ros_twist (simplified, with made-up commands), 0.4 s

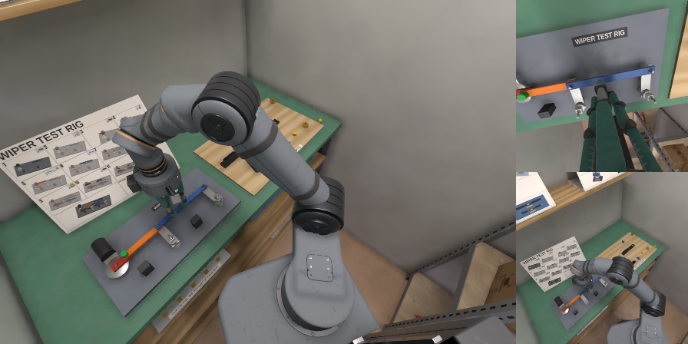R 427 258 96, 1 1 -100, 88 -47 0, 31. Camera 10 143 729, 57 -21 -79, -35 -94 0

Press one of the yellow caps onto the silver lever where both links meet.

twist: {linear: {x: 0.100, y: -0.216, z: -0.004}, angular: {x: 0.01, y: 0.00, z: -0.56}}
gripper: {position: 0.031}
